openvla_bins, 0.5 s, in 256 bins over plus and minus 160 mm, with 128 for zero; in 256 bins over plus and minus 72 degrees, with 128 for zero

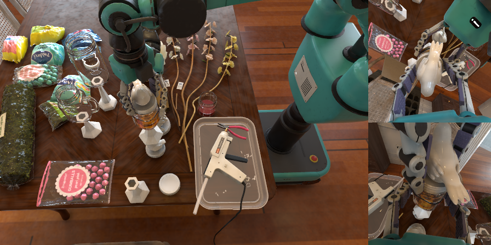R -109 -33 660, -5 100 -5, -100 -5 2, 77. L -110 -60 609, -1 51 86, 70 -61 37, 70. Camera 789, 1 -51 -86

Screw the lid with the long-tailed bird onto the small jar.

128 128 128 128 128 128 147 128 132 135 128 128 128 132
